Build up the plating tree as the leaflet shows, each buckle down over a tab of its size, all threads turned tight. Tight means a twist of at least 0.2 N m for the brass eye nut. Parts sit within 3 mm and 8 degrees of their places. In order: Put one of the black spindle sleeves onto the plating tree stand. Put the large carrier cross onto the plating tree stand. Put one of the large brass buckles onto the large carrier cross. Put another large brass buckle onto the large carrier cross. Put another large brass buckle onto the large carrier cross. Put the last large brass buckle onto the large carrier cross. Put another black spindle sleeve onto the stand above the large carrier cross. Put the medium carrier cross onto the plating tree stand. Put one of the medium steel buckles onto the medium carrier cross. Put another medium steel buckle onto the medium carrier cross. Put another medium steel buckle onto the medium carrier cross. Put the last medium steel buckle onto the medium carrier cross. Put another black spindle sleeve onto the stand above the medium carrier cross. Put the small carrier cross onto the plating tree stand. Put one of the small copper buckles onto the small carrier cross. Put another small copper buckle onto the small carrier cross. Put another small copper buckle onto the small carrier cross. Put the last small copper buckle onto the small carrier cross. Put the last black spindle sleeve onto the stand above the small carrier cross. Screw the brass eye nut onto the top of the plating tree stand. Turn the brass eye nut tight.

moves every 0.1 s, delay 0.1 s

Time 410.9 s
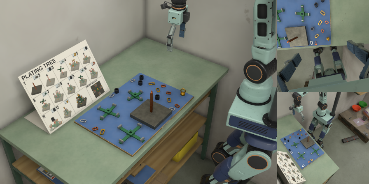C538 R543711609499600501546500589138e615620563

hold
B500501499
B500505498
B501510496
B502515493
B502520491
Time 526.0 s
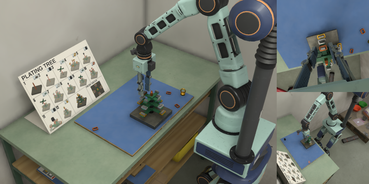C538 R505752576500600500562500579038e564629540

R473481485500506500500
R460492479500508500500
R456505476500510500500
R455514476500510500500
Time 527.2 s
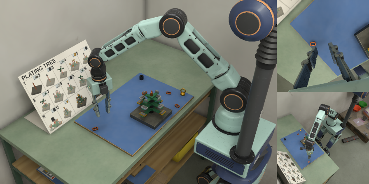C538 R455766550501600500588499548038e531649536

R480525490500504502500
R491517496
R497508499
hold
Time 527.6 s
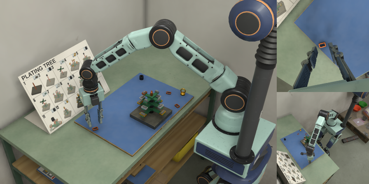C538 R448775546500600500590500543038e522658534

hold
hold
R500507500
R499513500
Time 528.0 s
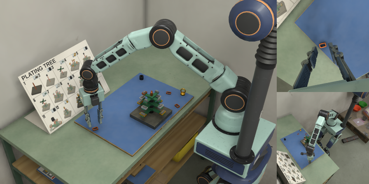C538 R447775546499600500590501543038e522658535

R499516500
R500514500500501500500
R500511500
R500508500
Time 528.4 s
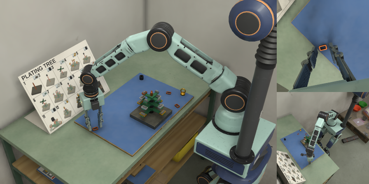C538 R447781546499600500591501542038e520662535

R500504500
hold
hold
R500500500500500500480
hold
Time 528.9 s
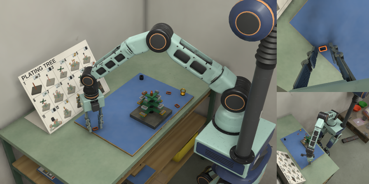C538 R447783546499600500591501542038e519663535

hold
hold
hold
hold
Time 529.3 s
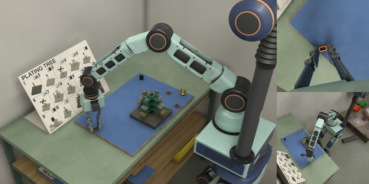C538 R447783546499600500591501542025e519663535

R501494500
R503484501500501500504
R511474503500506500500
R523468507500514500500
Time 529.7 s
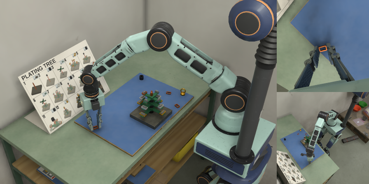C538 R448780546499600500591501542025e520660535

R533467509500520500500
R539469510500523499500
R541472511500525499500
R542475512499525499500e532472496
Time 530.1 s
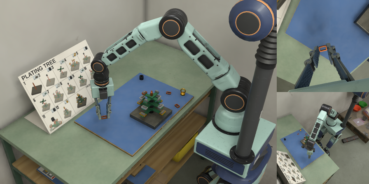C538 R461766549498600501599502516025e532646532

R544476512499525499500e533474496
R544477512500525498500e533476493
R544478512500525498500
R544480512500525499500
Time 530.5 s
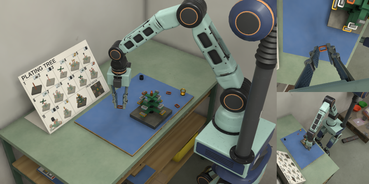C538 R477757554498600501599502483025e547633529

R546482513500525499500
R546484512499523499500
R539492510499517499500
R527503508500509499500
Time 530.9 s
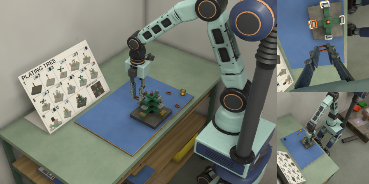C538 R499747559498600501583502445025e562625525

R514508504
R505505502
hold
hold
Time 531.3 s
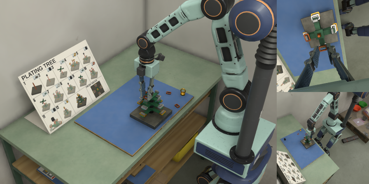C538 R507749562499600501579501438025e565624524

hold
R500503500500501500500
R500507500
R500509500
R500509500
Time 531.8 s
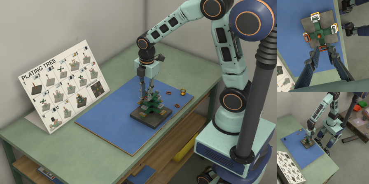C538 R507750562499600501578501438025e564625525

R500508500
R500506500
R500503500
hold
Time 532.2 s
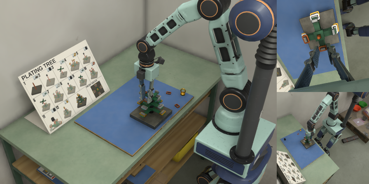C538 R507754562499600501578501438025e562625526

hold
R500501500500500500513
hold
hold
hold
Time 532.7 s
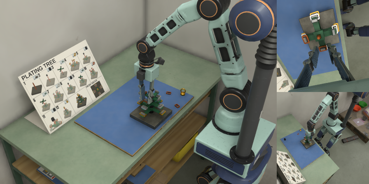C538 R507754562499600501578501438030e562626526

R500494500
R500483500
R505472503500501500500
R513465508500503500500
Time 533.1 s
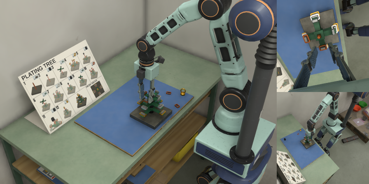C538 R507751562499600501578501438038e564625525

R524473515500504500500
R534490522500506500500
R540506525500507500500
R540515525500507500500
